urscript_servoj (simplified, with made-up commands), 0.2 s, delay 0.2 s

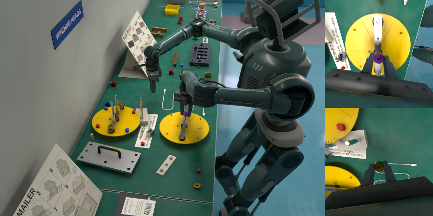R joints 88 54 -99 88 -91 79 -150, 503 -315 123, 0 1 -100, 8 -100 -1, 25. L joints 96 -4 -109 90 -84 71 154, 366 -95 120, 0 1 -100, -88 48 0, 26. Torso joints 423. Base. Camera 627 1189 1135, -9 -79 -60, -99 12 0
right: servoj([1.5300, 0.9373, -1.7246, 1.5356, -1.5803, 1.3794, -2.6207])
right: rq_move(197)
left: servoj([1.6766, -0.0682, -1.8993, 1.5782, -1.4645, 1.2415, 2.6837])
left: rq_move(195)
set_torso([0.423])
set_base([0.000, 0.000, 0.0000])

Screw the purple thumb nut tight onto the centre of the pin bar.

right: rq_move(252)
left: servoj([1.6670, -0.0391, -1.9107, 1.5937, -1.4790, 1.2221, 2.6718])
left: rq_move(254)
set_base([0.000, 0.000, 0.0001])
